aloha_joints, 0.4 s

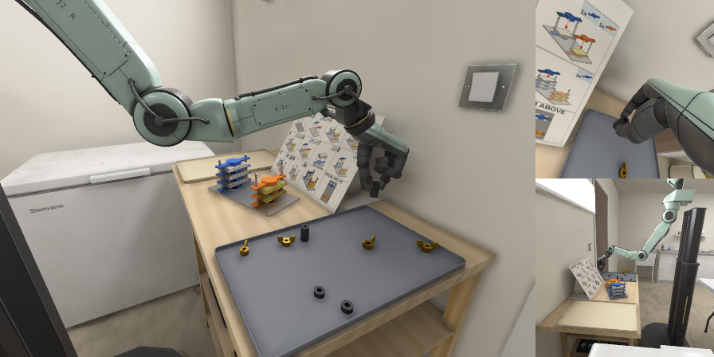R joints 17 26 78 1 -66 -2, 733 -177 119, 1 0 -100, 97 -26 1, 4, tips 19 41 149, 21 74 151, 8 53 78, -13 50 70. Torso joints 791. Base. Camera 247 -593 373, 39 84 -37, 90 -42 -2
[0.299, 0.449, 1.355, 0.023, -1.149, -0.041, 0.03, 0.019, 0.041, 0.149, 0.021, 0.074, 0.151, 0.008, 0.053, 0.078, -0.013, 0.050, 0.070, 0.791, 0.000, 0.000, 0.000]

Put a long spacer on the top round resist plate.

[0.117, 0.292, 1.683, -0.087, -1.335, 0.134, 0.00, 0.020, 0.048, 0.147, 0.022, 0.068, 0.149, 0.008, 0.053, 0.078, -0.013, 0.050, 0.070, 0.791, 0.000, 0.000, 0.000]
